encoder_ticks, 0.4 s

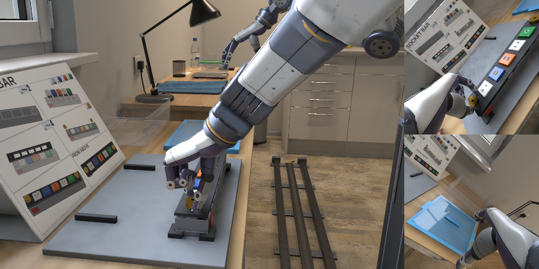R joints -35 23 39 135 46 -75 -8, 309 -410 236, 0 0 -100, 100 0 0, 96, tips 15 -12 123, 21 106 124, 4 106 125, -13 107 122, -28 104 102. L joints 33 64 -91 116 -4 -40 75, 370 235 75, 1 2 -100, -93 36 0, 5, tips -1 -31 124, 31 -58 124, 7 -44 70, -10 -42 62, -22 -41 56. Torso joints 849. Base. Camera 275 823 368, 13 -95 -28, -99 -14 0
1651,2309,2494,3587,2571,1196,1958,96,15,-12,123,21,106,124,4,106,125,-13,107,122,-28,104,102,2427,2776,1018,3367,2001,1588,2900,5,-1,-31,124,31,-58,124,7,-44,70,-10,-42,62,-22,-41,56,849,0,0,2048

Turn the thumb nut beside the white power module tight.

1652,2309,2493,3587,2571,1196,1958,96,15,-12,123,21,106,124,4,106,125,-13,107,122,-28,104,102,2427,2776,1018,3366,2002,1589,2900,16,17,-25,124,15,-67,126,6,-44,69,-10,-42,61,-21,-41,56,849,0,0,2048
